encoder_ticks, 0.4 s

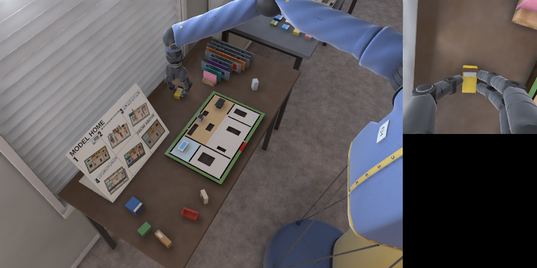R joints 89 35 -123 57 -62 18 -58, 926 -481 31, -4 0 -100, -99 10 4, 28, tips 0 -26 177, 15 25 178, -15 25 178. Torso joints 807. Base. Camera 526 592 1285, 14 -55 -82, -97 -26 1
3060,2446,646,2697,1342,2247,1391,28,0,-26,177,15,25,178,-15,25,178,807,0,0,2048

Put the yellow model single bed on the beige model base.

3074,2456,647,2722,1334,2239,1391,11,0,2,164,15,3,171,-15,5,171,807,0,0,2048
